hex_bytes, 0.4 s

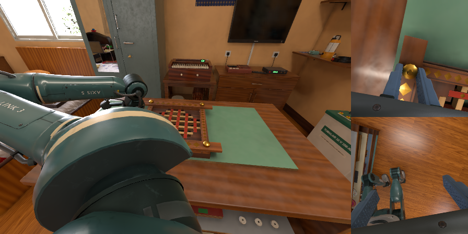R 427 87 -257, 0 100 0, 41 0 -91, 110. L -166 353 375, -23 97 3, 11 -1 99, 25. Base. Head 66 35. Camera 1229, 0 57 82, 100 0 0

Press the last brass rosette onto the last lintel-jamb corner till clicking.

8008008008008008000007F57FB80A7FA7F7806A3F800800800800800
